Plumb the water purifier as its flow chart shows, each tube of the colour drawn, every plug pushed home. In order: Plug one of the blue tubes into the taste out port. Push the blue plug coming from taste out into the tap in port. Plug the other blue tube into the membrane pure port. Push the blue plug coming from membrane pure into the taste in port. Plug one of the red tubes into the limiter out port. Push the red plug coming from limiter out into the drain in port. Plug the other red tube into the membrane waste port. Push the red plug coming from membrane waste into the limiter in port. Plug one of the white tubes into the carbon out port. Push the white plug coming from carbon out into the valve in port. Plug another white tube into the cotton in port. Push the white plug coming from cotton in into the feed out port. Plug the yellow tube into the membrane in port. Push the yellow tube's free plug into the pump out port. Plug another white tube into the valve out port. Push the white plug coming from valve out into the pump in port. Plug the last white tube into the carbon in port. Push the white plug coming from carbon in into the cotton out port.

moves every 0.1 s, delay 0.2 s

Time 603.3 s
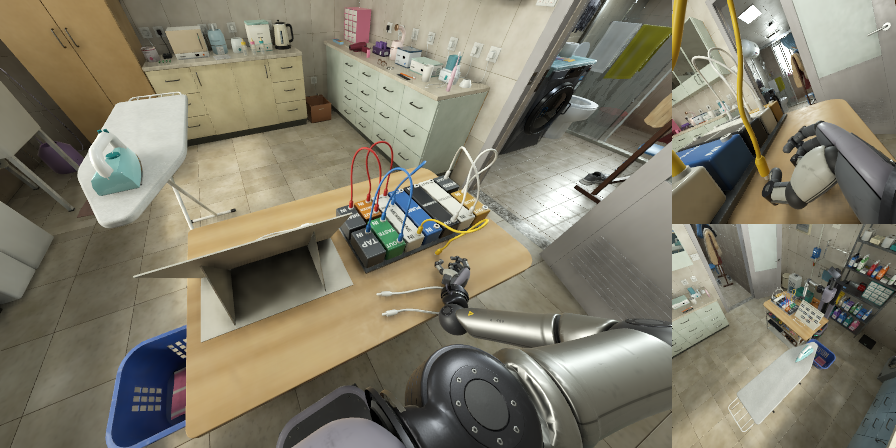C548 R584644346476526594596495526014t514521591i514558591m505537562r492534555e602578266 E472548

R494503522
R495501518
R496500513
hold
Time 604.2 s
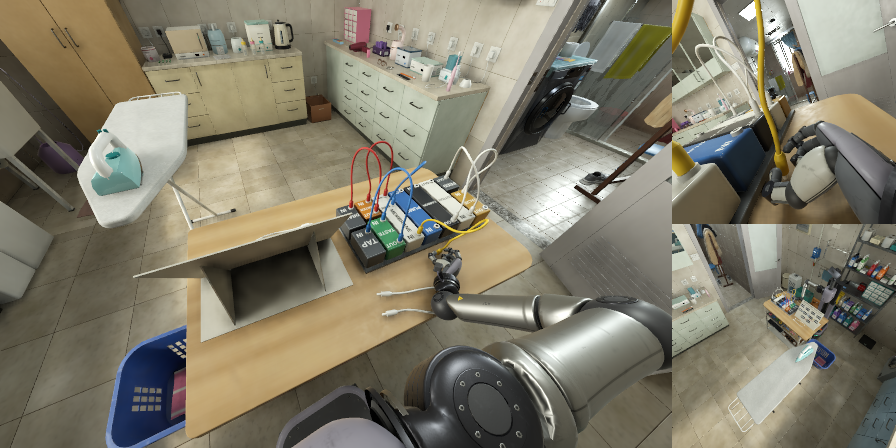C548 R582646355476527593596495526014t514521591i514558591m505537562r492534555e599579274 E472548

Ri500495500
Ri501495500
Rt500501500i501495500
Rt500502500i501495500
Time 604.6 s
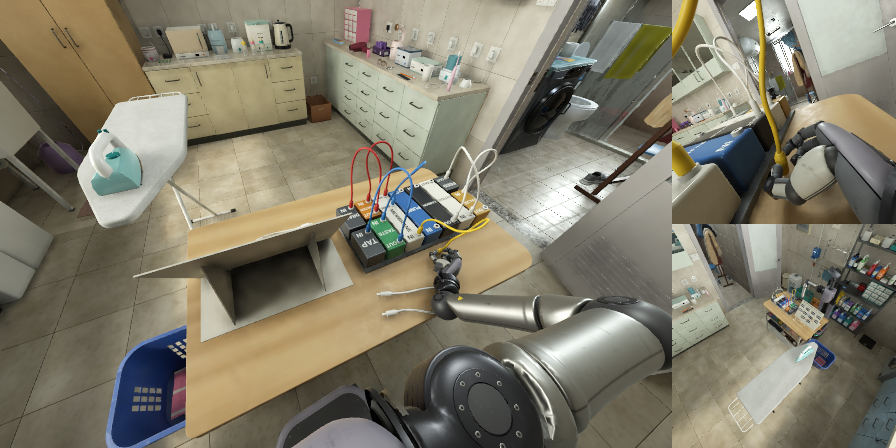C548 R582646355476527593596495526007t515525591i515553591m505537562r492534555e599579274 E472548

Rt500499499i500499499
Rt500502498i500498498m500500499r500500499
Rt500505497i500496497m500500497r500500497
Rt501506498
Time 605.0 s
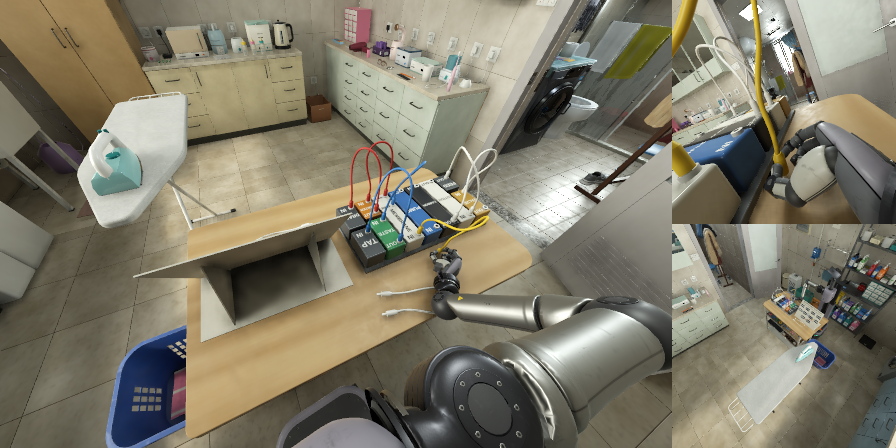C548 R582646355476527593596495526005t515525591i516549592m505537562r492534555e599579274 E472548

Rt501506498i501495498m500500497r500500498
Ri501494498m500500497r500500498
Rr500500498
Rt500506498m500500497r500500498
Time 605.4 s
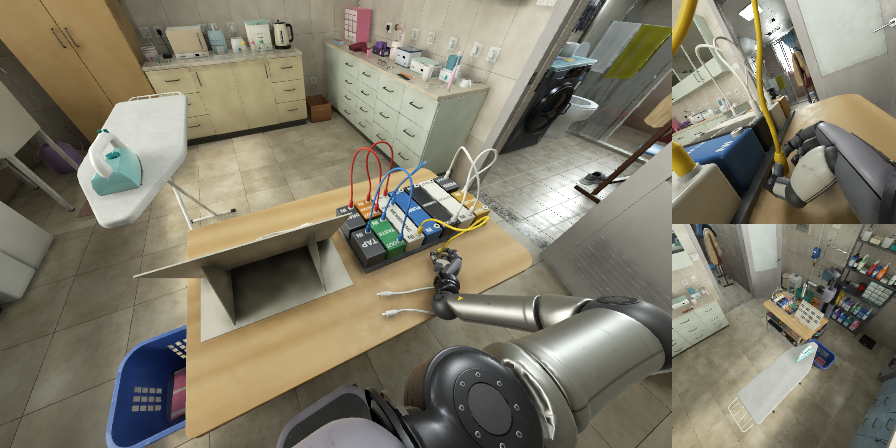C548 R582646355476527593596495526004t515527590i515549591m505537559r492534553e599579274 E472548

Ri501494497r500500498
R499498500t501508497i502492496m500500498r500500498
R500493501500499500500t502514493i503487492m500501498r500501498
R501485502500497500500t502517491i503484490
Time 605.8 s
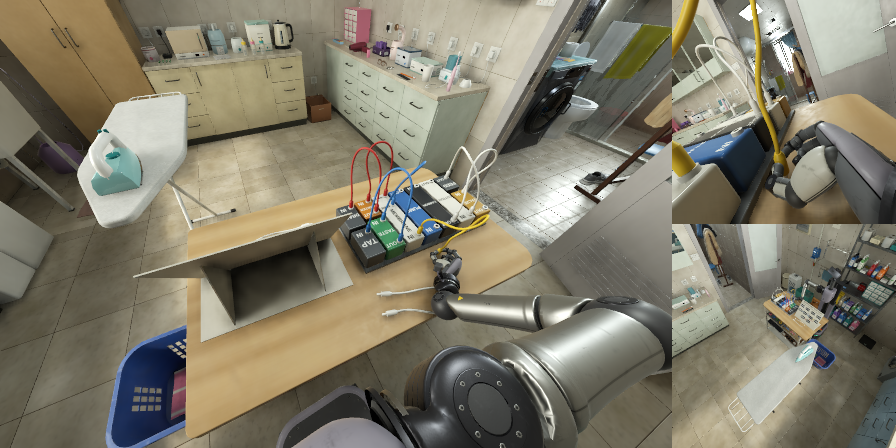C548 R582646355476527593596495526004t515527590i515549591m506537556r492534550e599579274 E472548

R502473503500494500500m500501498r500501499
R503463505501492500500t502518490i504484489r500501499
R504455506501490500500
R504452507501489500500
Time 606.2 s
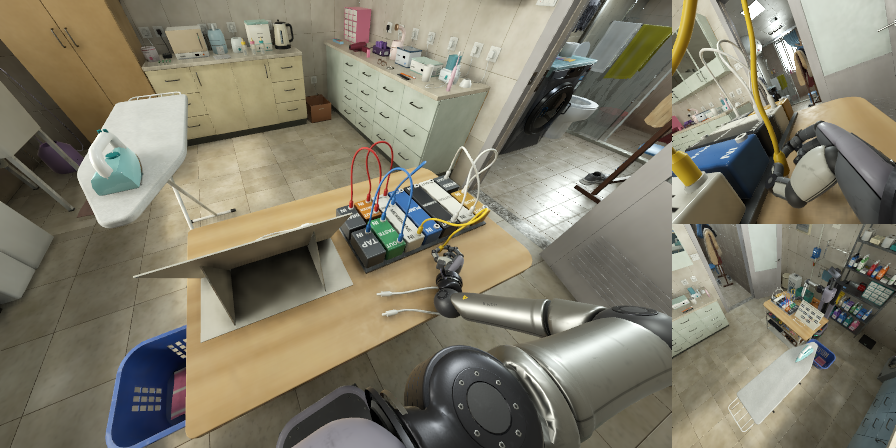C548 R582642355474527593596496529004t515527590i516548592m506538554r492535548e601579269 E472548

R502454511502489500500
R499458516503489500500
R493467526505489501500
R489476534507488501500
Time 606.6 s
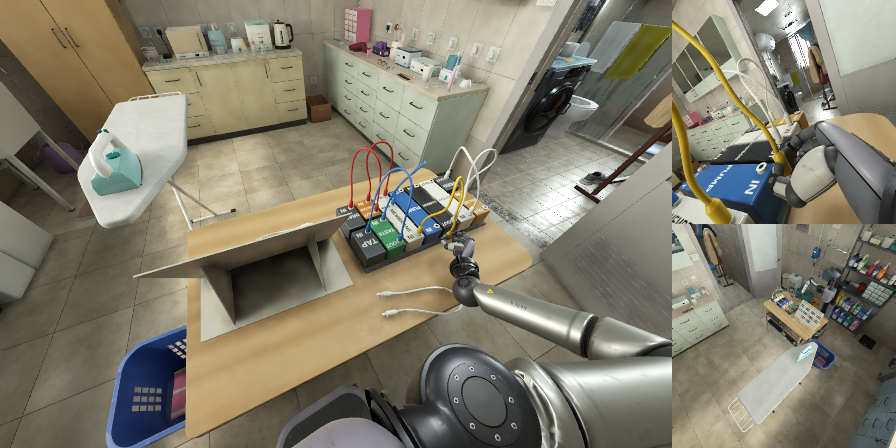C548 R584626358463526589592496540003t515528590i515548592m506538553r492536547e603574256 E472548

R484485541507485502500
R481490544506483501500
R479494545504480501500
R479497542502479501500
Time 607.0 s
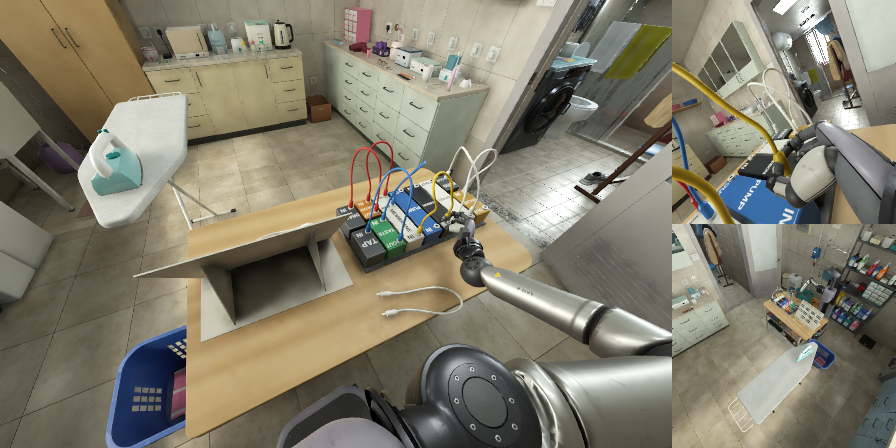C548 R580617368450519584585494552003t515528590i515548592m506538553r492536547e603575259 E472548

R486499530500485500500
hold
hold
hold
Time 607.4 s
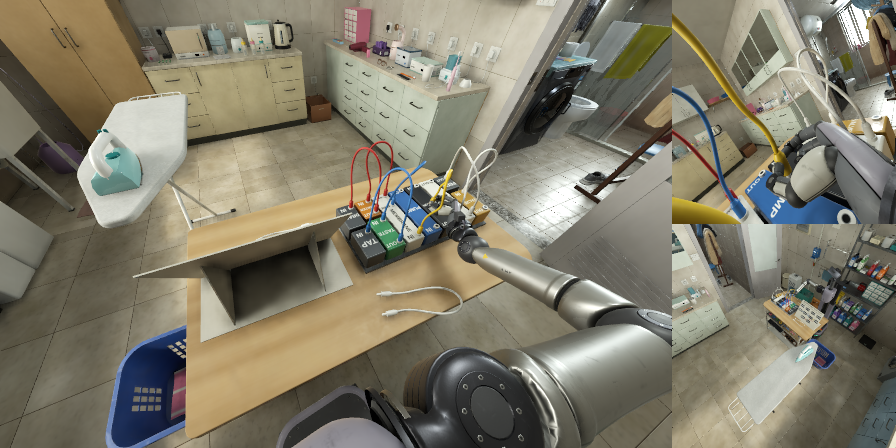C548 R573616382431516571571493570003t515528590i515548592m506538553r492536547e600578270 E472548

hold
hold
hold
R497502503500496500500
R495505507499493500500
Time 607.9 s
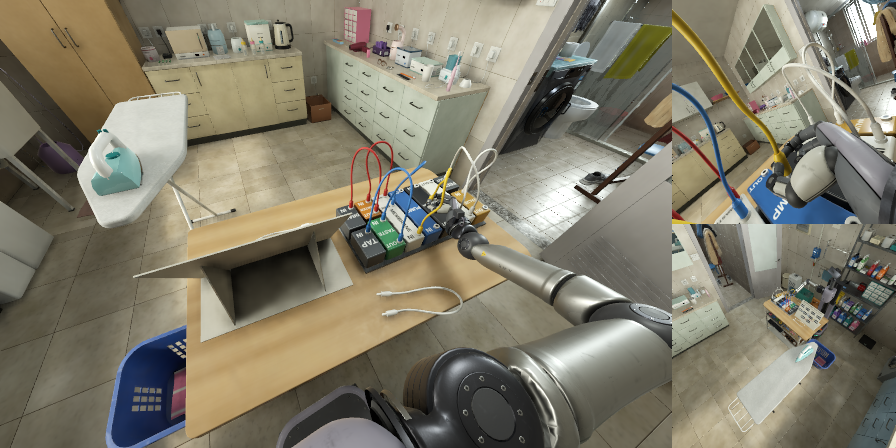C548 R573616383430516570570493571003t515528590i515548592m506538553r492536547e600579271 E472548

R492508517498488499500
R489508527497485499500
R486506537497484498500
R484504543496485498500
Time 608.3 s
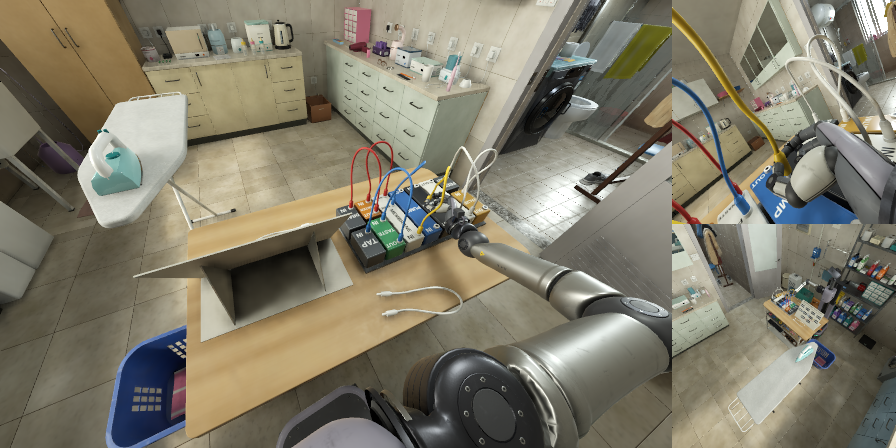C548 R572617385426517565565493576003t515528590i515548592m506538553r492536547e599579275 E472548

R483503545495491498500
R482504545494497497500
R481505544494503497500
R481506541494507497500t503517491
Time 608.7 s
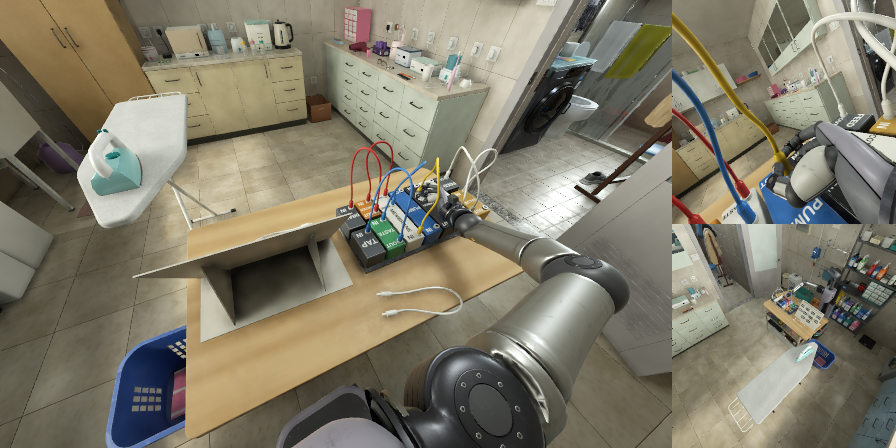C548 R567619398416521550550495586003t515528590i515548592m506538553r492536547e591577291 E472548

R484506534495507497500
R488504525496506498500
R494502514
hold
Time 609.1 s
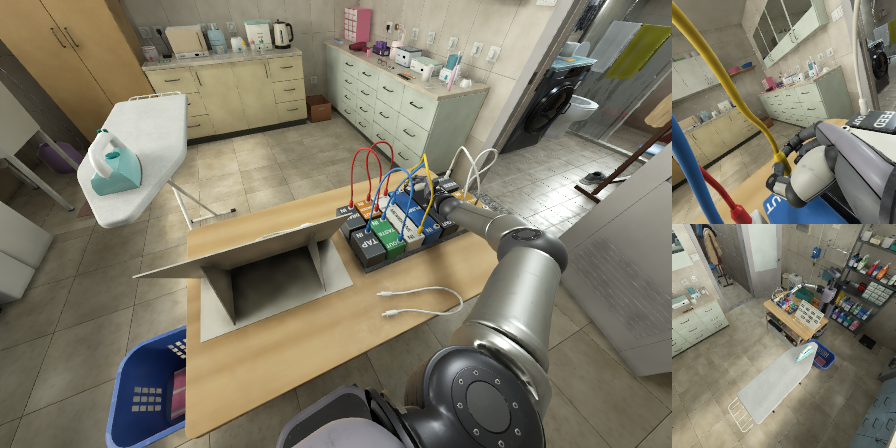C548 R561622413419527552554499584003t515528590i515548592m506538553r492536547e581577304 E472548

hold
R499499499500501499500
hold
hold
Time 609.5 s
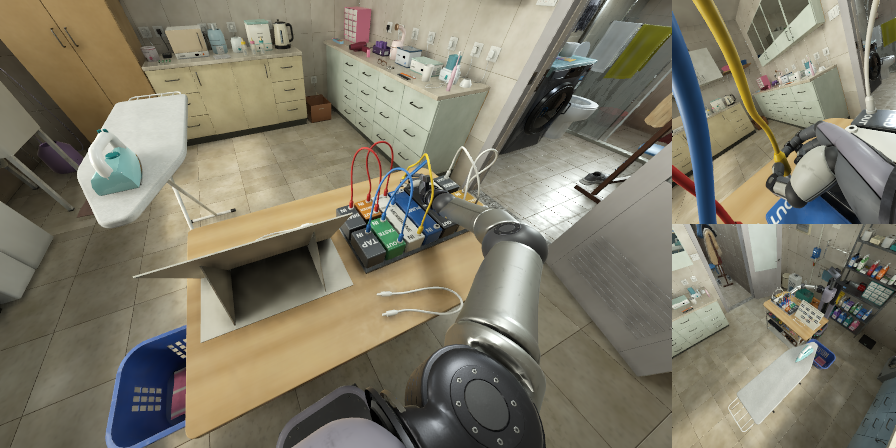C548 R560623416421529554556500583003t515528590i515548592m506538553r492536547e577578307 E472548

hold
hold
hold
hold
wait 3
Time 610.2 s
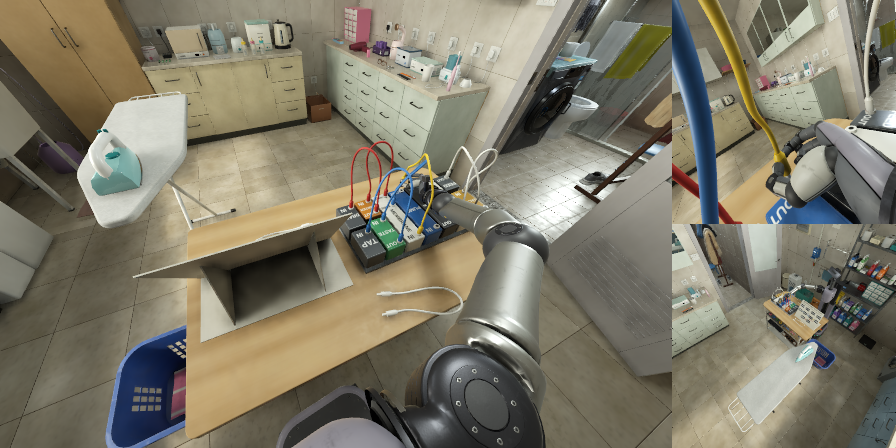C548 R559623416422530555557500582003t515528590i515548592m506538553r492536547e577578307 E472548

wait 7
R500504498499500498500
R501508497498500496500
R501511496498500496500
R500510497498500497500
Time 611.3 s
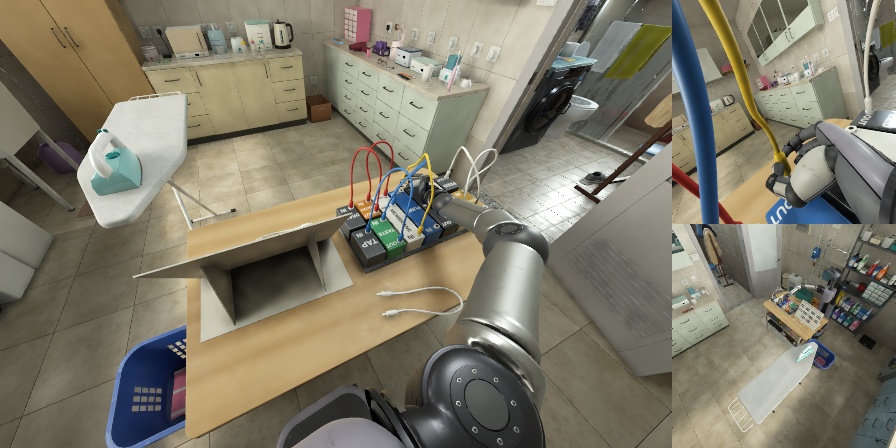C548 R560623416422530554557500582003t515528590i515548592m506538553r492536547e577578307 E472548

R499507498
R499505499t503517492i504483488
R499503499
hold
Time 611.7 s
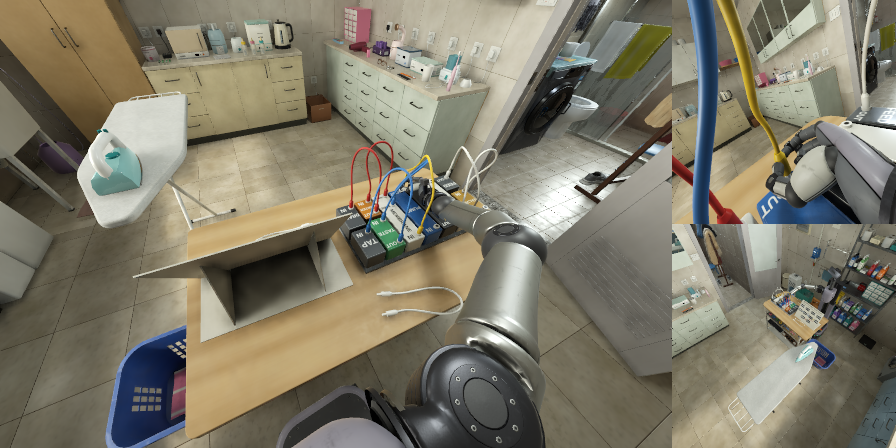C548 R560627416423534554557499582003t515528590i515548592m506538553r492536547e577579307 E472548

hold
hold
R499500499498500496500t502514494i503485490
R499500498496500493500t502512495i503487491
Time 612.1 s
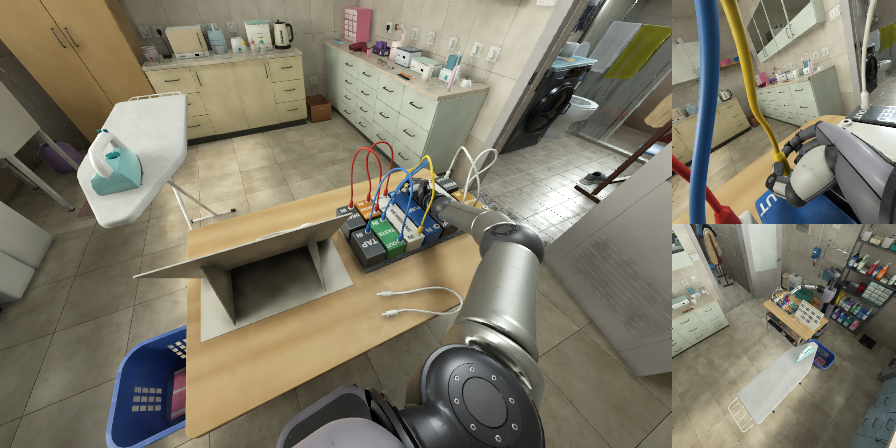C548 R560627416423534554557499582003t515528590i515548592m506538553r492536547e577579308 E472548

R499500498494500491500t501511496i502488492
R500500499494500491500t501510496i502489493
R500500499495500494500t502509496
Ri501490493
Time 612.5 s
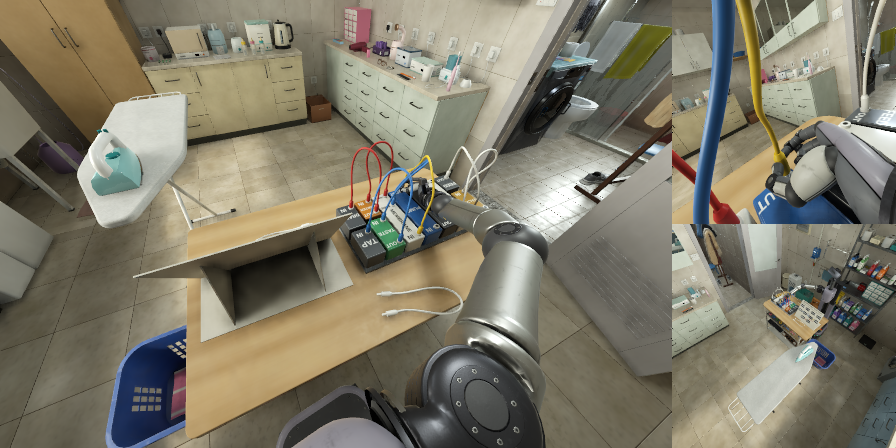C548 R560628415425541552557499582003t515527591i516548592m506538553r492536547e577578307 E472548

Rt501508497i501490494
hold
Ri501491494
hold
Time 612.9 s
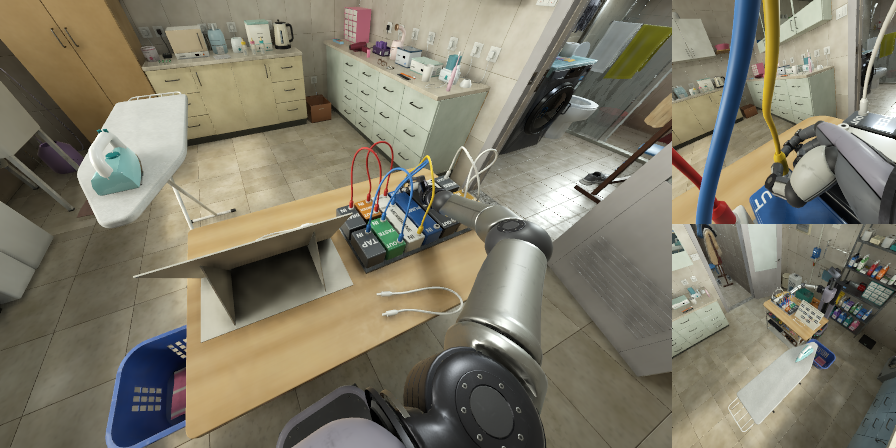C548 R561628415427547551557499582004t515527591i516548591m506538553r492536547e577576307 E472548

Rt501507497i501492495
Rt501508497
R498500499t501512495i502488493
R497501500502500499500t502520489i503482487m500499501
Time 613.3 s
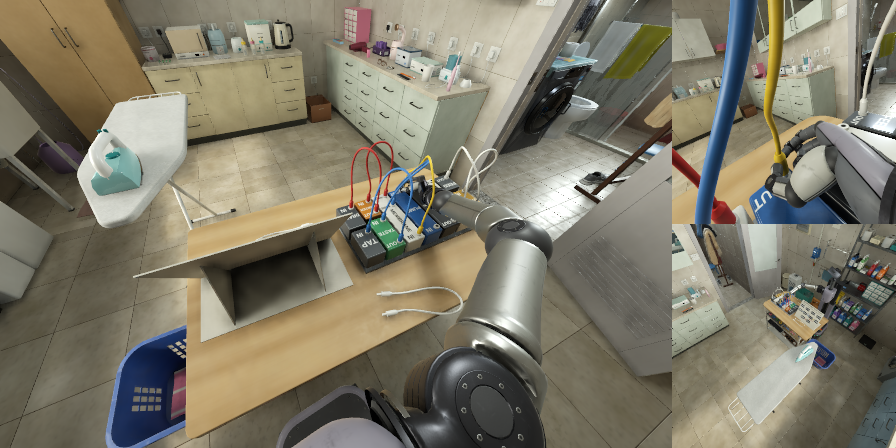C548 R561628415427547551557499582004t515526591i516548591m506538553r492536547e577576307 E472548

R497503501504500498500t502517491i502485489
R498504500505500496500t501513494i501488492m500500499
R499506499505500496500t502515492i503485490m500501499
R500506498504500496500t502518491i503483488
